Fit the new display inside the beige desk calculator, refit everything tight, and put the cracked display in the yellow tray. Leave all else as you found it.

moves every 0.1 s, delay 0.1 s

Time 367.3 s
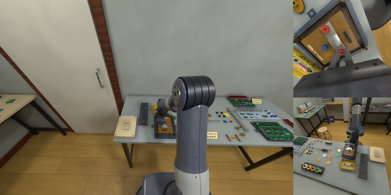C540 R524665362500600500460500409018e530543307

R500499499501555500500
R500499499501543500500
R500499499500520500500
R501499500500505500500
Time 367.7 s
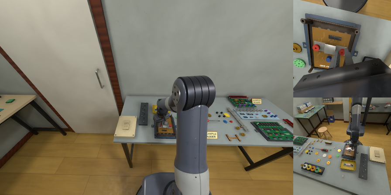C540 R524665362500600500407500462018e530543307

hold
hold
hold
R500499499500500500510
R500499499500500500509
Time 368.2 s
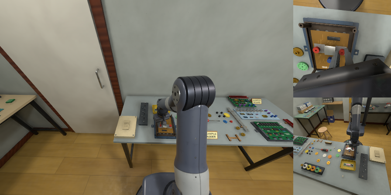C540 R524665362500600500406500466018e530543307

hold
hold
R501500499500487500500
R501500499500465500500
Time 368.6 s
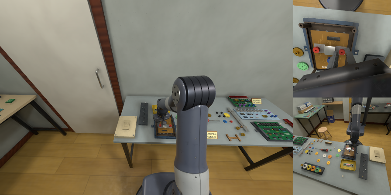C540 R524665362500600500406500466027e530543307

R501500500500450500500
R500499500500446500500
R500499499500445500500
R500499499500445500500
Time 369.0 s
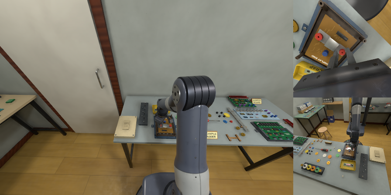C540 R524665362500600500446500416027e530543307

R501500500500445500500
R501500500500445500500
R500499499500445499500
R500499499500445499500
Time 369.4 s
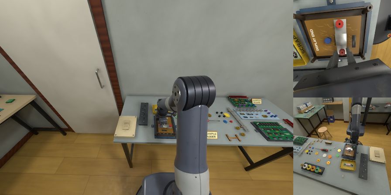C540 R524666362500600500527500404027e530543307

R501499499499445500500
R501500500499444500500
R500500500500445500500
R500499499500446500500
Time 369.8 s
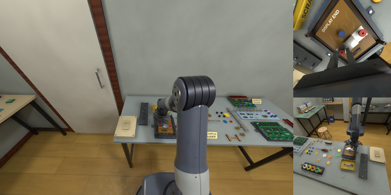C540 R524665362500600500590500456027e530543307

R501499499500445500500
R501500499500444499500
R500500499500445499500
R500499499500446500500
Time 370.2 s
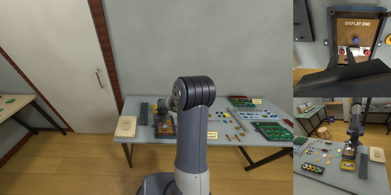C540 R524665362500600500593500538027e530543307

R501499500500445500500
R501499500500445500500
R500500499500445499500
R500500499500445499500
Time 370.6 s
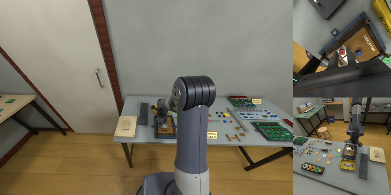C540 R524665362500600500534500594027e530543307

R500499499500445500500
R501499500500445500500
R501499500500445500500
R501500499500445499500
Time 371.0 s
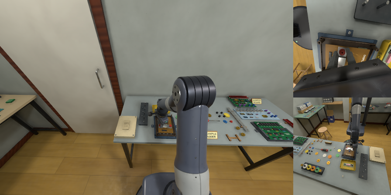C540 R524665362500600500453500588027e530543306

R500500499500458499485
R500499499500480500500
hold
hold
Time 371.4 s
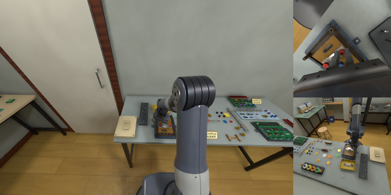C540 R524665362500600500411500547018e530543307

R501499500500513500500
R501499500500535500492
R501499500500550500500
R500499499500554501500
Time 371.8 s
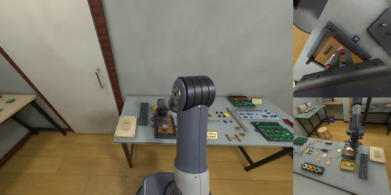C540 R524665362500600500426500567018e530543307

R500499499501555501500
R501499499501556500500
R501499499500555500500
R500499499500555500500
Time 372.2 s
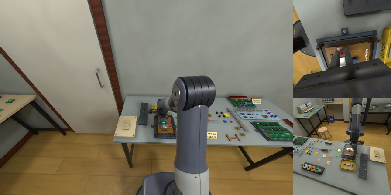C540 R524665362500600500499500600018e530543307

R500499499500555500500
R500499500501555501500
R501499500501556501500
R501499499500556500500
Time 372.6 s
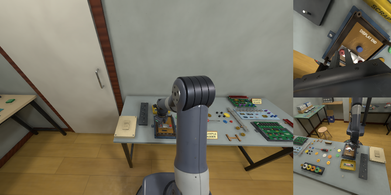C540 R524665362500600500573500568018e530543307

R501499499500555500500
R500499499501555501500
R500499499501555501500
R500499500500555501500
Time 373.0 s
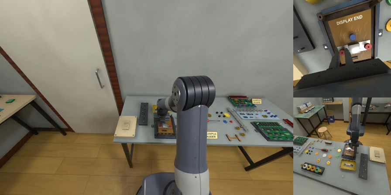C540 R524665362500600500599500490018e530543307

R500499500500555501500
R500499499500555500500
R500499499501556500500
R500499499501555501500
